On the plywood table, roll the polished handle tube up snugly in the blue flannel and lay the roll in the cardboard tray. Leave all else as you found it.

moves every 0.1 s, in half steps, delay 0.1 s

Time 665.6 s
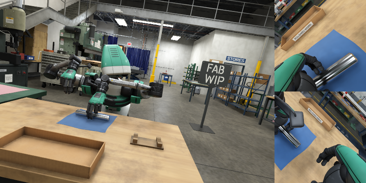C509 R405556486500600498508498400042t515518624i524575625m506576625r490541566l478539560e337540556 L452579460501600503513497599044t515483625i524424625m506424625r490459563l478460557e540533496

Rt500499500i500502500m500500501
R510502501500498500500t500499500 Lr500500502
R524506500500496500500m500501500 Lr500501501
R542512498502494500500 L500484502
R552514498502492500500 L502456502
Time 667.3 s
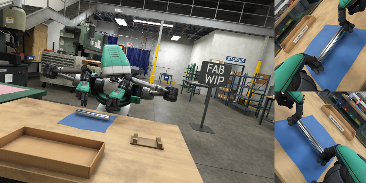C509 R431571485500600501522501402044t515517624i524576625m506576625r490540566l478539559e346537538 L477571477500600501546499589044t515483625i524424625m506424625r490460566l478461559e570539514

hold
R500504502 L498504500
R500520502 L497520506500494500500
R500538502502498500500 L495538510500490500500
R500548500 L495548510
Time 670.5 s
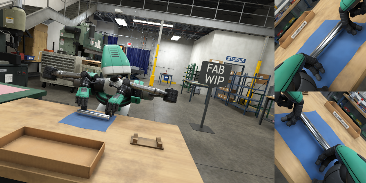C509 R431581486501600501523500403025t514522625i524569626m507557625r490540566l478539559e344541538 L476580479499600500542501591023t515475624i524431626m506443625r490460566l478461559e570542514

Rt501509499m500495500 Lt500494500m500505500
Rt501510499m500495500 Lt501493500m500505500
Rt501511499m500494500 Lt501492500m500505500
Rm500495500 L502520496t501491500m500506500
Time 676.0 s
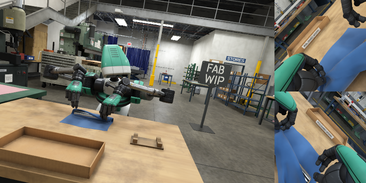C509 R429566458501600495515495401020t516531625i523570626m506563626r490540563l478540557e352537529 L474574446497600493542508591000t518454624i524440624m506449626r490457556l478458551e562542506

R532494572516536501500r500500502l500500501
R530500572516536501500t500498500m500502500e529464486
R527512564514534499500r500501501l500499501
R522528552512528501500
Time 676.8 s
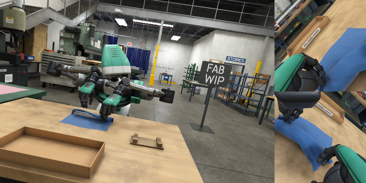C509 R438572480502600509478510403044t515517624i523576625m506576625r490540566l478539559e360530523 L474574446497600493542508591000t518454624i524440624m506449626r490457556l478458551e562542506

hold
hold
R500500500
R496508498
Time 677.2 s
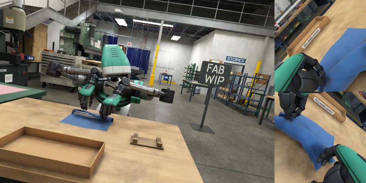C509 R438574480502599510478510403044t515517624i523576625m506576625r490540566l479539560e360531523 L474574447497600493542508591000t518454624i524440624m506449626r490457556l478458551e562542506

R490518497
R488528497
R492528499
R496524500
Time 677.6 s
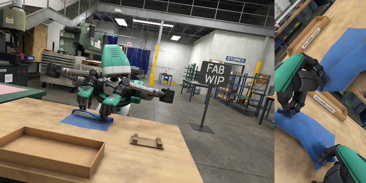C509 R436578480502599510478510403044t515517624i523576625m506576625r490540566l479539560e358533523 L474574447497600493542508591000t518454624i524440624m506449626r490457556l478458551e562542506

R500516502
R500510502
hold
R500504504
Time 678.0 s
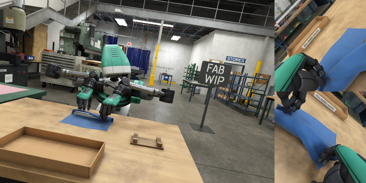C509 R436580480502600509478509403044t515517624i523576625m506576625r490540566l479539560e358534523 L474574447497600493542508591000t518454624i524440624m506449626r490457556l478458551e562542506

R499502508
R497502516i501501501
R496502522
R494502529
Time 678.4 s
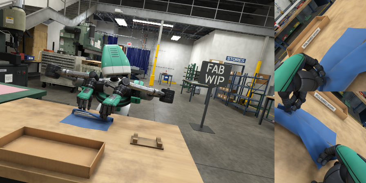C509 R436580481502600509478509403045t515517624i524577625m506576625r490540566l479539560e357534524 L474574446497600493542508591000t518454624i524440624m506449626r490457556l478458551e562542506

R493502531
R494502529
R496502524i499499500
R496502518i499498499
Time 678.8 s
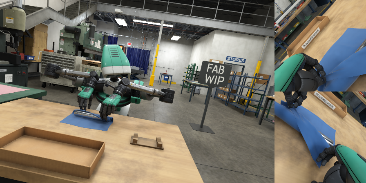C509 R435580487502600509478509403046t515517624i525578626m506577625r490540566l479539560e355534526 L474574447497600493542508591000t518453624i524440624m506449626r490457556l478458551e562542506

R497502510i499497499
Ri499496499
Ri499497500
hold
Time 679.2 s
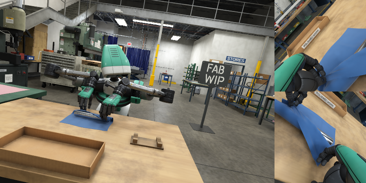C509 R434580488502600509478510403045t515517624i524577625m506577625r490540566l479539560e355534526 L474574447497600493542508591000t518453624i524440624m506450626r490457556l478458551e562542506

R500498500i499498500
R500482498500500500500
R501464492496500500500i499499500
R502464482490500503500i500501500
R502478474486500503500
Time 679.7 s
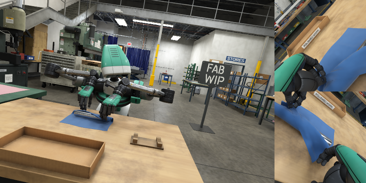C509 R434577487502600509478509403044t515517624i523575625m506577625r490540566l479539560e355533527 L474574446497600493542508591000t518453624i524440624m506450626r490457556l478458551e562542506

R500490480488500503500
R499496490494500501500
hold
hold
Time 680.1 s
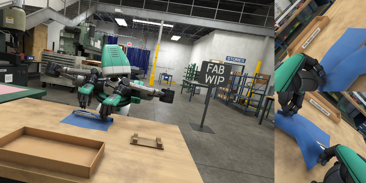C509 R434574483500600502478502402044t515517624i523576625m506577625r490540566l479539560e356532526 L474574446497600493542508591000t518453624i524440624m506450626r490457556l478458551e562542506

hold
R506496481500496500500t500505500i500496500m500495500
R513490463500490500500
R514490457500488500500t500505500i500496500m500495500
R513490463498490500500i500499500m500499500l500500499
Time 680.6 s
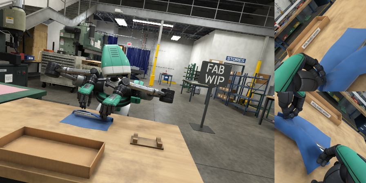C509 R436573480500600502481502402038t515520624i523573625m506573625r490540566l479539560e357532525 L474574447497600493542508591000t518453624i524440624m506450626r490457556l478458551e562542506

R506494477t500507499i500497500m500497499r500500498l500500498
Rt500501500i501500500m500499500r500499500l500499500
Rt500504499i500497499m500497499r500500499l500500499
Rt500497500i500501500m500501500r500500501l500500501
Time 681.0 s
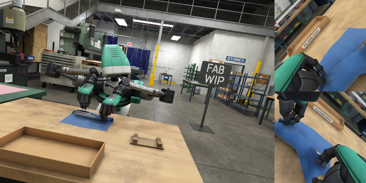C509 R437572475500600501485501401030t515525624i523570625m506570625r490540565l479539559e359532523 L474574446497600493542508591000t518453624i524440624m506450626r490457556l478458551e562542506

hold
R500510500i500501501m500502501
R500526500
R500540500
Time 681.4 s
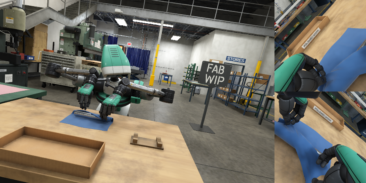C509 R437573475500600501485501401033t515523624i523571625m506571625r490540566l479539559e358533523 L474574447497600493542508591000t518453624i524440624m506450626r490457556l478458551e562542506

R500544502
R500540502
R500532502
R500524500
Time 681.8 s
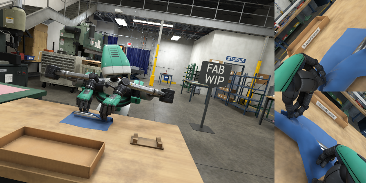C509 R437581475500600500485500401033t515523624i523570625m506571625r490540566l479539559e358536523 L474574447497600493542508591000t518453624i524440624m506450626r490457556l478458551e562542506

R500526502
R500524500t500500501i501501500
R500522502
R500520502
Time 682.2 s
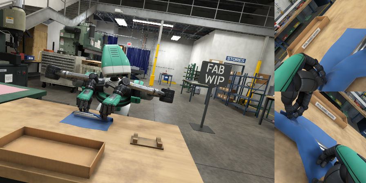C509 R437581475501600500485500401033t515523624i523570625m506570625r490540566l479539559e358537523 L474574447497600493542508591000t518453624i524440624m506450626r490457556l478458551e562542506

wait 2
Ri500502501
Rt501499501
hold
Rm500501501
Rt501503500i500496500m500497500
Rt501505500i500495500m500495500
R500520500i500494500
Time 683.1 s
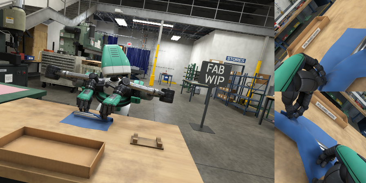C509 R437581475501600500485500401032t514524624i524570626m506570625r490540566l479539559e358537523 L474574447497600493542508591000t518453624i524440624m506450626r490457556l478458551e562542506

R498518500i500495500m500495500
Rt501505500i500495500m500495500
Rt501506500i500495500
Ri500495500m500495500
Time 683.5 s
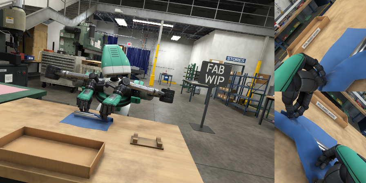C509 R437581475501600501485501401024t514525625i524563625m506564625r490540566l479539559e358537523 L474574447497600493542508591000t518453624i524440624m506450626r490457556l478458551e562542506

Rt501507499i500495500m500495500
Rt501508499i500495500m500495500
Ri500495500m500495500
Ri500496500m500496500
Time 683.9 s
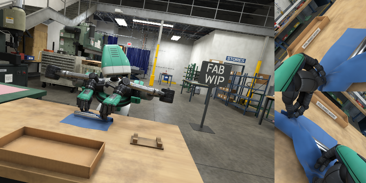C509 R437581475501600501485501401014t514528624i524556625m506558625r490540566l479539559e358537523 L474574447497600493542508591000t518453624i524440624m506450626r490457556l478458551e562542506

Rt500504500i500496500m500496500
Rt500504500i500496500m500496500
Rt500504500i500496500m500496500
Rt500505500i500496499m500496500
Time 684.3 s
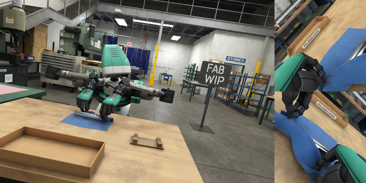C509 R437581475501600501485501401004t515533624i524551625m506552625r490540566l479539559e358537523 L474574447497600493542508591000t518453624i524440624m506450626r490457556l478458551e562542506

R498520498t500505500m500496500
Rt500506500m500496500
R498518498t501504499i500501500m500500499
Rt501509497i499498499m500498498r500500499l500500499
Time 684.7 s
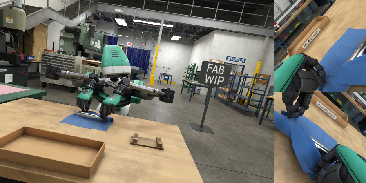C509 R438581475501600501486501401000t514535625i524548625m506548625r490540566l479539559e358536523 L474573447497600493542508591000t518453624i524440624m506450626r490457556l478458551e562542506

Rt501513496i498495498m499495497r500500497l501500497
Rt502514496i498494498
Rr500500497
Rr500500497l501500498
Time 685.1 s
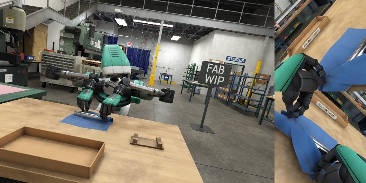C509 R438581475501600501485501401000t514536624i524548625m506548625r490540563l479539557e358537522 L474574447497600493542508591000t518453624i524440624m506450626r490457556l478458551e562542506

Rl500500498
Rr500500497l500500498
Rr500500497l500500498
Rl500501498
R496500496500498502500r500501497l500501498
R496476494500494502500l500501498
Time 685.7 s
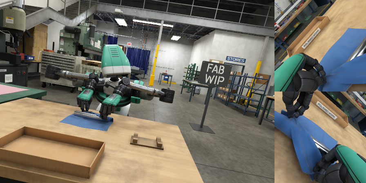C509 R438581475501600501486501401000t514536624i524548625m506548625r490540559l479540553e358536522 L474574447497600493542508591000t518453624i524440624m506450626r490457556l478458551e562542506

R491456489496488502500
R487446485496482502500r499501499l500501499
R482458475496476500500l500501499
R479472468496472500500r500502499
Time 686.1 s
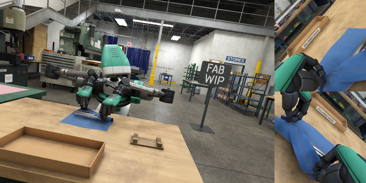C509 R436574473499600500493500400000t515537624i524548625m506548625r490541557l478541552e356535524 L474574446497600493542508591000t518453624i524440624m506450626r490457556l478458551e562542506

R479486460494470501500
R480492456494470499500
R480498454496470498500
R480504454496470498500r499501500
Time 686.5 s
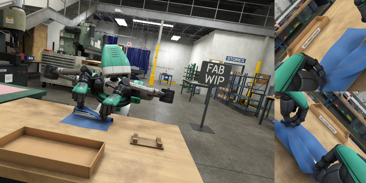C509 R432570465500600497513497401000t515537624i524548625m506548625r490543556l478542551e352537528 L474574446497600493542508591000t518453624i524440624m506450626r490457556l478458551e562542506

R484510451496474498500
R486516449494478499500
R488518455496482498500
R491518463496488498500
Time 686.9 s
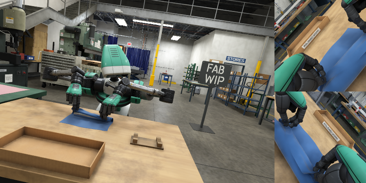C509 R429572456501600494531494405000t515537624i524548625m506548625r490543556l478542551e351541529 L474574447497600493542508591000t518453624i524440624m506450626r490457556l478458551e562542506

R496512476498492498500
hold
R500500498
hold
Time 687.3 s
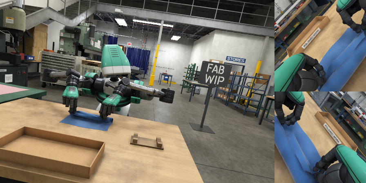C509 R427574450503600493537493408000t515537624i524548625m506548625r490543556l478542551e351544528 L474574446497600493542508591000t518453624i524440624m506450626r490457556l478458551e562542506

hold
hold
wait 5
R500500498t502512496 L499500494t498490497
R500500496t501507498i499500500m500501499r500499502l500499501 L499500488t498497499i499500501m501501498r500501502l500501501
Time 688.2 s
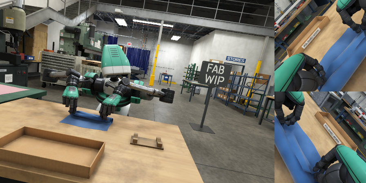C509 R427574450503600493537492407000t515537624i524548625m506548625r490543556l478542551e351544528 L474574446497600493542508591000t518453624i524440624m506450626r490457556l478458551e562542506

R499500492t501498499i501512502m501510500r500498506l501499503 L499500486t497510500i500498501m501492499r500502505l501502505
R499496490t501493500i500515501m501515501l501498507 L499496488t497517500i500497501m501487499r500502505l501503506
R499480492t500491501i500516501m500515501l501499505e508484495 L501478492t496520500m500487500r500501504l501502507
R499460494t500493501i500508499m500508501r500500502 L499458494t498513500
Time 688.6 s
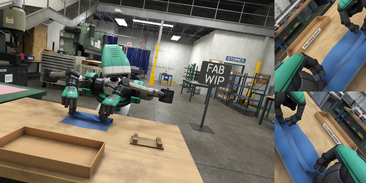C509 R427574448503600493537493407011t515534624i524559626m507559625r490541561l479540555e351544527 L473574444497600493542507591009t516463624i524437625m507440625r490459561l479461556e561542505

R500444496m500503500r500500502l500500502 L500444496t499505500m500497500r500500502l500500502
R500444496 L500446496r500500502l500500501
R500462498r500500502l500500502 L500464496t500499500r500500502
R500484498 L500484498r500500502
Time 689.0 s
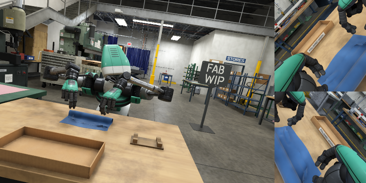C509 R427564447503600493537492407020t515529625i524564625m506565626r490541564l478540558e353539526 L473563443497600493542508591021t515472624i524436625m507435625r490459563l478461559e559539505

Lr500500502
Rr500499501l501499501
Lr500501501
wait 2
Rr500500501 L500498500
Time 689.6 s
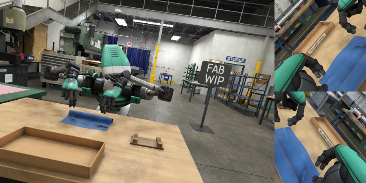C509 R427563447502600493537492407021t515529625i524564625m506565626r490540566l479539560e354539526 L473563443497600493542508591020t515471624i524436625m507435625r490460566l478461560e559538505

hold
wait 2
R503500510502510496500t500498500i500502500m500502500 L499500508502494504500t500503500i500496500m500497500
R506502522505520492500t500492500i500508500m500508500 L497502516505488508500t500509500i500490500m500491500
R509504531507528487500t500487500i500513500m500513500 L496504524507482511500t500514500i500485500m500486500
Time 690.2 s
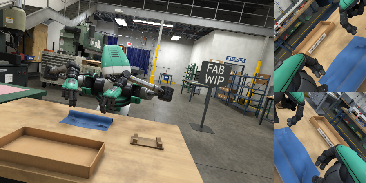C509 R427563448504600494533493406023t515528625i524565625m506566626r490541566l479539560e353539526 L473563443495600494539507592023t515472624i524434625m507434625r490460566l478461560e559538505

R509504533507532485500t500483500i500517500m500517500 L494504529509480515500t500517500i500483500m500483500
R511506535507534483500t500482500i500518500m500518500 L492504529511480515500t500518500i500483500m500483500
R511506533507532483500t500481500i500518500m500518500 L492504527511480513500t500519500i500482500m500482500e506496505
R508506529507528485500t500481500i500518500m500518500 L494502523509482511500t500518500i500482500m500482500
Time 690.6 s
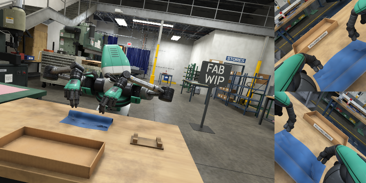C509 R430564455513599496511495401062t515509625i524586626m507586626r490541566l479539560e352539528 L472563449486599499526505596063t515492624i524414626m507414625r490460566l478461560e561539506

R506504524507522489500t500482498i499513500m500518500 L496502518507486509500t500518499i500487500m500483500
R505502516505514494500i499508500 L497500512504492506500
Ri500506498 Li500495499
Rm500502499
